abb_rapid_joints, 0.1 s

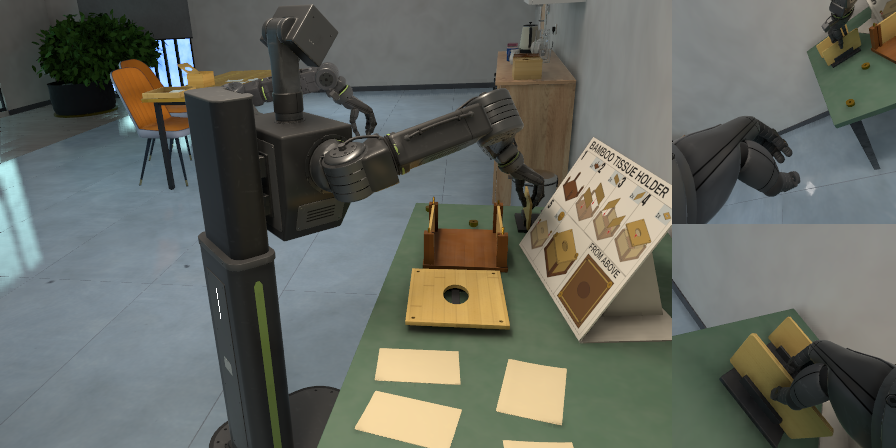R joints 109 22 -127 82 72 -64 98, 645 -163 61, 0 0 -100, 85 -52 0, 1, tips 13 32 105, 17 47 106, 3 45 105, -11 42 103, -24 42 92. L joints -25 99 42 121 96 -64 16, 448 309 205, 0 -1 -100, -92 39 0, 20, tips 12 -23 104, 18 -55 106, 3 -56 106, -11 -56 102, -23 -58 92. Torso joints 595. Base. Camera -497 -1117 592, 47 80 -37, 85 -52 -6
T_ROB_R: MoveAbsJ [108.6,22.5,-126.8,81.5,71.9,-64.1,97.9], vmax, fine, tool0;
T_ROB_R: g_MoveTo 1.4;
T_ROB_R: Set_thumb [13.3,32.4,104.7];
T_ROB_R: Set_index [17.4,47.5,105.6];
T_ROB_R: Set_middle [3.4,45.2,104.9];
T_ROB_R: Set_ring [-10.6,41.7,103.0];
T_ROB_R: Set_little [-23.5,42.0,92.0];
T_ROB_L: MoveAbsJ [-25.2,98.7,42.2,121.3,96.0,-63.8,16.3], vmax, fine, tool0;
T_ROB_L: g_MoveTo 20.1;
T_ROB_L: Set_thumb [12.2,-22.8,104.3];
T_ROB_L: Set_index [17.8,-55.4,105.6];
T_ROB_L: Set_middle [3.1,-55.6,105.6];
T_ROB_L: Set_ring [-10.7,-55.9,101.9];
T_ROB_L: Set_little [-23.3,-57.8,92.1];
Set_torso [594.6];
Set_base [0.0,0.0,0.0];

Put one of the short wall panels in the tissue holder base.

T_ROB_R: MoveAbsJ [111.8,23.3,-125.0,82.1,74.6,-66.8,94.9], vmax, fine, tool0;
T_ROB_R: g_MoveTo 0.0;
T_ROB_R: Set_thumb [14.0,45.9,99.9];
T_ROB_R: Set_index [16.9,40.2,103.5];
T_ROB_R: Set_middle [3.6,42.6,103.8];
T_ROB_R: Set_ring [-10.0,38.9,101.8];
T_ROB_L: MoveAbsJ [-25.2,98.6,42.2,121.4,96.0,-63.9,16.3], vmax, fine, tool0;
T_ROB_L: Set_thumb [12.4,-23.2,105.1];
T_ROB_L: Set_index [17.8,-55.2,105.5];
T_ROB_L: Set_middle [3.1,-55.6,105.9];
T_ROB_L: Set_little [-23.2,-58.0,92.1];
Set_base [0.1,-0.2,0.0];
